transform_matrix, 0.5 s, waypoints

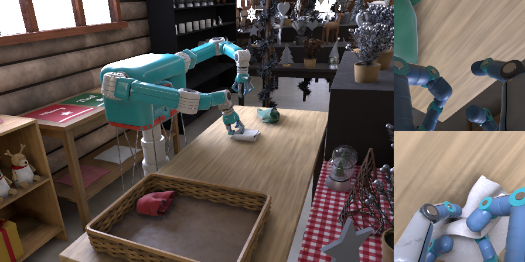R 412 161 816, 21 26 -94, 98 -5 20, 17, tips 0 -5 121, 19 0 91, 0 25 123, -19 0 91. L 366 391 953, 0 0 -100, -3 -100 0, 42, tips 0 27 121, 19 0 91, 0 -28 123, -19 0 91. Base. Camera 988 -1302 1445, -45 82 -36, 89 46 -7
right matrix: -0.008 0.978 0.210 0.412 0.963 -0.049 0.264 0.161 0.268 0.205 -0.941 0.816; gripper: 0.017; thumb: 0.000 -0.005 0.121; index: 0.019 0.000 0.091; middle: 0.000 0.025 0.123; ring: -0.019 0.000 0.091
left matrix: 0.999 -0.033 -0.001 0.366 -0.033 -0.999 0.003 0.391 -0.001 -0.003 -1.000 0.953; gripper: 0.042; thumb: 0.000 0.027 0.121; index: 0.019 0.000 0.091; middle: 0.000 -0.028 0.123; ring: -0.019 0.000 0.091
base: 0.000 0.000 0.000

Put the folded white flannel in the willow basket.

right matrix: -0.001 0.982 0.187 0.416 0.962 -0.050 0.268 0.160 0.272 0.181 -0.945 0.827; gripper: 0.000; thumb: 0.000 0.000 0.118; middle: 0.000 0.014 0.121
left matrix: 0.999 -0.034 -0.003 0.367 -0.034 -0.999 0.002 0.392 -0.003 -0.002 -1.000 0.952; ring: -0.020 0.000 0.091
